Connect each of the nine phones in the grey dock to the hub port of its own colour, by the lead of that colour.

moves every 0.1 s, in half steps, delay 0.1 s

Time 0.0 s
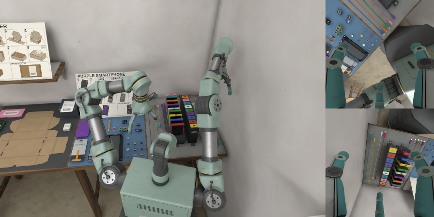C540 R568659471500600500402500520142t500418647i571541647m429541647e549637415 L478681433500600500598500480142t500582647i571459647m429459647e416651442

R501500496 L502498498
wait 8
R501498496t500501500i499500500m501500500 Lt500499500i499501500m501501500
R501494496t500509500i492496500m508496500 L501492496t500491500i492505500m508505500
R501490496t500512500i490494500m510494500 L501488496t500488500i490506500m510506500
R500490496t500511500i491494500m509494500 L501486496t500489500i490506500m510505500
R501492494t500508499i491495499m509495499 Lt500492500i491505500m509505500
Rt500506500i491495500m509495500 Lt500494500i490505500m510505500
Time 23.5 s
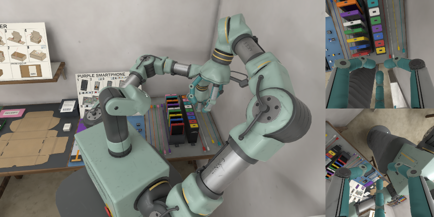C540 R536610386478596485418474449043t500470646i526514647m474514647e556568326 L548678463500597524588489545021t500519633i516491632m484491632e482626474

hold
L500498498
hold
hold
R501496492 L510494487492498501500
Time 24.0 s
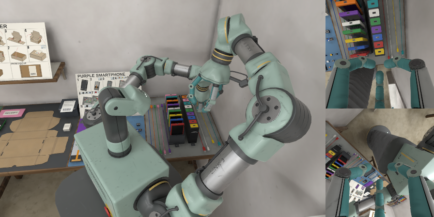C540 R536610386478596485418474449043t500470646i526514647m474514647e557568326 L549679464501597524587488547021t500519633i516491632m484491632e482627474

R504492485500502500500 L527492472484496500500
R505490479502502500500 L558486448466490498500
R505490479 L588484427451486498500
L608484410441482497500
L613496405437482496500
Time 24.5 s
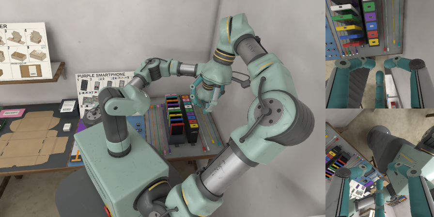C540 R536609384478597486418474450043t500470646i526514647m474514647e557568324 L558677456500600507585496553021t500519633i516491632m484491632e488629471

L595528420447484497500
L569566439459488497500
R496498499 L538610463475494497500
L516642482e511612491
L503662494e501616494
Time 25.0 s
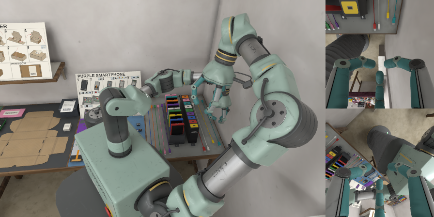C540 R537609383478597486418474450043t500470646i526514647m474514647e557568323 L574687443502597477580512559021t500519633i516491632m484491632e503639461

L500668496e499618488
L496670499
L492668497
L475652495
L457630493
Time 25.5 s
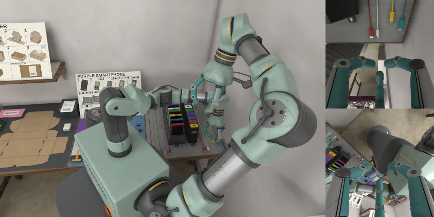C540 R537609383478597486418474450043t500470646i526514647m474514647e557568323 L574720442503597476580513558021t500519633i516491632m484491632e502661460

L449592492
L451556492
L467526494
L481510496
hold
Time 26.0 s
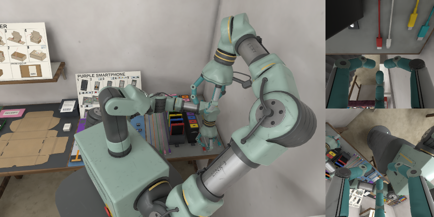C540 R537609383478597486418474450043t500470646i526514647m474514647e557568323 L566735441503597476580512559021t500519633i516491632m484491632e494673462

hold
hold
L498496498
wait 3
R496498499 L498494500
hold
hold
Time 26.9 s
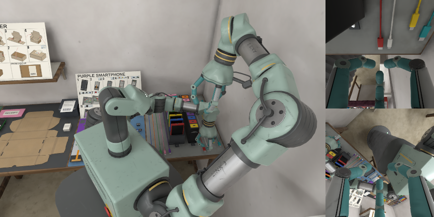C540 R537609383478597486418474450043t500470646i526514647m474514647e557568323 L566736441503597476580512559021t500519633i516491632m484491632e494673462

hold
hold
L497518492
L498538486
L497562478
L499572476
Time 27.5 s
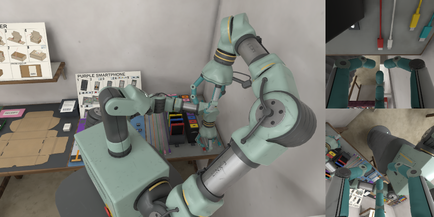C540 R537609383478597486418474450043t500470646i526514647m474514647e557568323 L566737441503597476580512559021t500519633i516491632m484491632e494675462

L500562482
L499546488
L498522496
L496510502
L498500512
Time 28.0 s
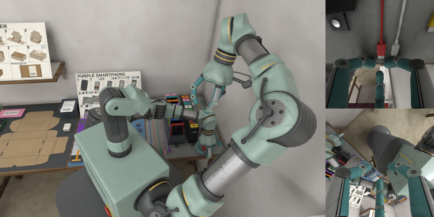C540 R537609383478597486418474450043t500470646i526514647m474514647e557568323 L566749438503597476580512558021t500519633i516491632m484491632e494681458

L495498523
L494498533t500501500
L494498535
L496500529
L497502521
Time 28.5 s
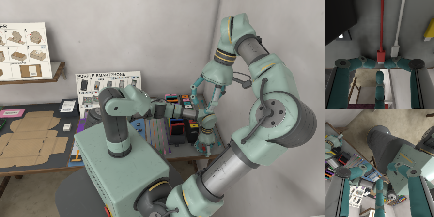C540 R537609383478597486418474450043t500470646i526514647m474514647e557568323 L565749442503597476580512558021t500518632i516491632m484491632e494680459

hold
L497502504
Lt500502501
hold
hold
L496498500
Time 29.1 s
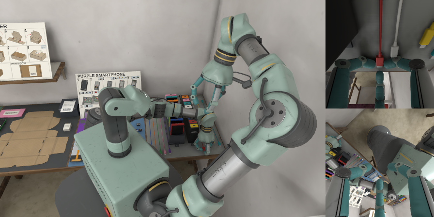C540 R537609383478597486418474450043t500470646i526514647m474514647e557568323 L565749444503597476580512558021t500518632i516491632m484491632e494680459

L496496500t500497501i497502500m503502500
Lt500496501i496502501m504502501
Lt500495500i496502500m504502500
Lt500500499i501500500m504502500
Lt500499498i498502498m501501498
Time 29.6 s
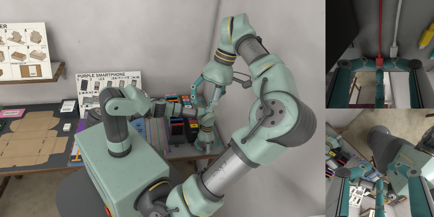C540 R537609383478597486418474450043t500470646i526514647m474514647e557568323 L565749445503597476580512558015t500516633i514491633m487492633e494680459

Lt500497497i495504496m503502497
L498496498m503502497
hold
Lt500498499i498504498m500500501
hold
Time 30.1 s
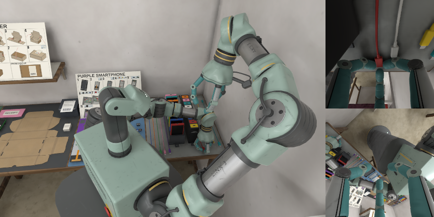C540 R537609383478597486418474450043t500470646i526514647m474514647e557568323 L565749445503597476580512558012t500516632i512490632m491495630e494680459

hold
L498494498t500497499
L500488498i497505498m500500499
L508478499
L520466499t500497498
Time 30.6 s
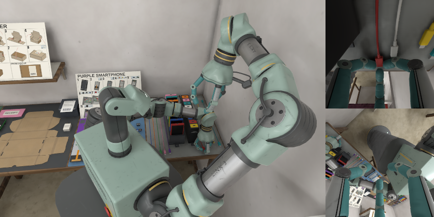C540 R537609383478597486418474450043t500470646i526514647m474514647e557568323 L565748445503597476580512559013t500516633i513491633m490494630e494679459

L538452499
L552438499
L555418503502502500500
L549396508504504501500
L532368514508504501500e539418493
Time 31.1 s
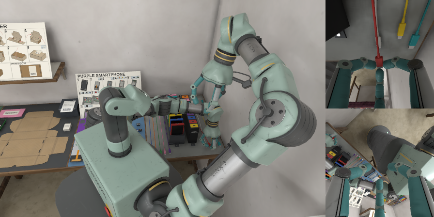C540 R537609383478597486418474450043t500470646i526514647m474514647e557568323 L573738445503597476580512558012t500516633i513491633m490494630e500673457

L518346516510506501500
L504332520512506500500
L501326522512508500500
L499324522512506500500
L499324522512508500500
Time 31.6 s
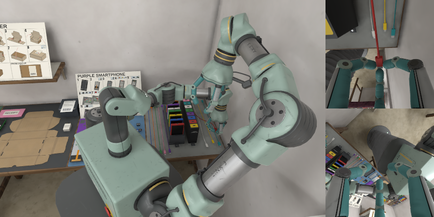C540 R537609383478597486418474450043t500470646i526514647m474514647e557568323 L577709449501599483583509556012t500516633i513491633m490494630e505655458

L497324525516508500500i498506497
L496326529520512499500
L495330539530518498500
L492332547538524495500
L489334554546528494500
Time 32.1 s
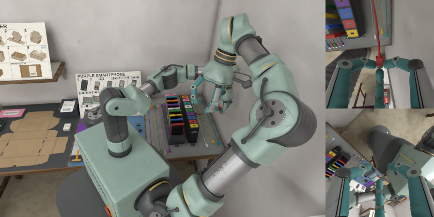C540 R537609383478597486418474450043t500470646i526514647m474514647e557568323 L577676456501600496587501550013t500517633i513492633m490494630e506630457

L487336560550532494500e488390467
L486336562552532494500e484400468
L485338560552534494500
L484336550551534492500
L480336535549536488500
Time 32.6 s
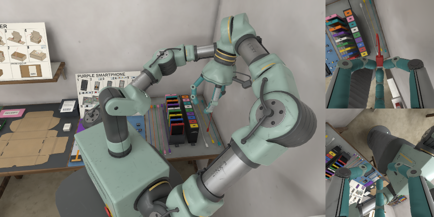C540 R537609383478597486418474450043t500470646i526514647m474514647e557568323 L575645469508596527595484528013t500517633i514492633m490494630e503608452

L475334513542538485500
L469332494538540481500
L467330478534542480500
L464330470534542480500
L464330468532542480500e436438492
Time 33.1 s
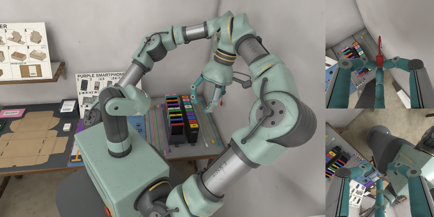C540 R537609383478597486418474450043t500470646i526514647m474514647e557568323 L571613471528584547595470497013t500517633i514492633m490494630e491591450

L464332468532542480500e440446491
L468340470530542480500
L470354471528538482500
L477388477521530487500
L482422484515520490500
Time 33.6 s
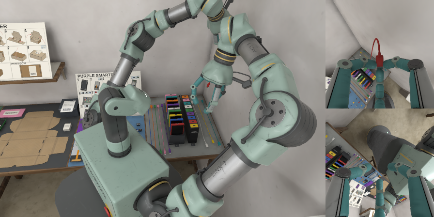C540 R537609383478597486418474450043t500470646i526514647m474514647e557568323 L566582465551568552586463465013t500517633i514492633m490494630e479580448

hold
L496480497
hold
hold
hold
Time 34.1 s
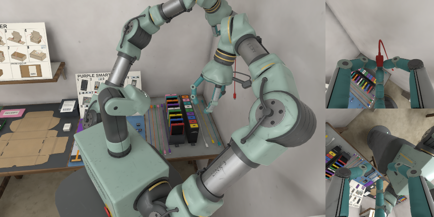C540 R537609383478597486418474450043t500470646i526514647m474514647e557568323 L565575464557564551582462457013t500517633i514492633m490494630e475577447

hold
hold
hold
L498498496
L498500496
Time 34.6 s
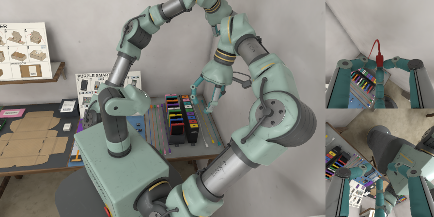C540 R537609383478597486418474450043t500470646i526514647m474514647e557568323 L565575464557564551582462457013t500517633i514492633m490494630e475577447

hold
hold
hold
hold
hold
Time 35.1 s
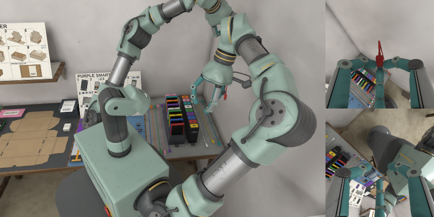C540 R537609383478597486418474450043t500470646i526514647m474514647e557568323 L565575464557564551582462457013t500517633i514492633m490494630e475577447

hold
hold
hold
hold
hold
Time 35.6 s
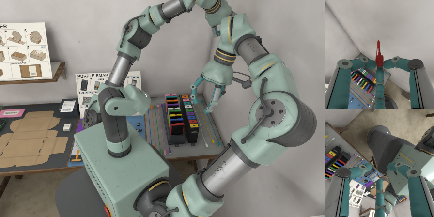C540 R537609383478597486418474450043t500470646i526514647m474514647e557568323 L565575464557564551582462457013t500517633i514492633m490494630e475577447

B500500503
B500501511
B500502523
B501503536
B501504548
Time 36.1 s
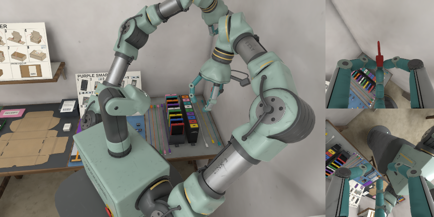C540 R535609386478597486420474446043t500470646i526514647m474514647e558568326 L560575468554564554584462461013t500517633i514492633m490494630e472577447

B501505558
B501505567
B501506574
B501506579
B501506581
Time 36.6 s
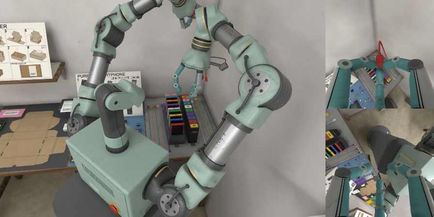C540 R522609404482597481434474429043t500470646i526514647m474514647e558568348 L528575489541564565590462481013t500517633i514492633m490494630e449577449

B501506582
B501507581
B501507577
B501506571
B501505564
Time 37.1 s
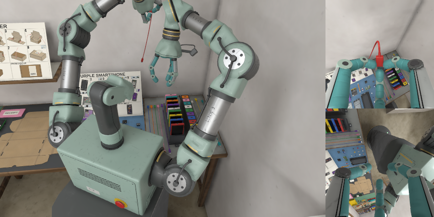C540 R501609420489597477457474414043t500470646i526514647m474514647e552568377 L483575503521564574592462507013t500517633i514492633m490494630e418577442

B500504555
B500503544
B500502532
B501502519
hold
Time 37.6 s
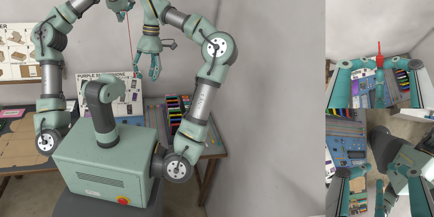C540 R487609426493597475471474408043t500470646i526514647m474514647e543568394 L455575505509564576590462522013t500517633i514492633m490494630e400577434

hold
hold
hold
hold
hold
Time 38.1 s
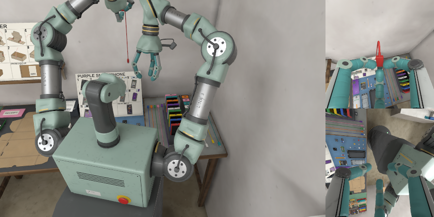C540 R487609426493597475472474408043t500470646i526514647m474514647e543568395 L455575506508564576590462522013t500517633i514492633m490494630e399577433

hold
hold
hold
hold
hold
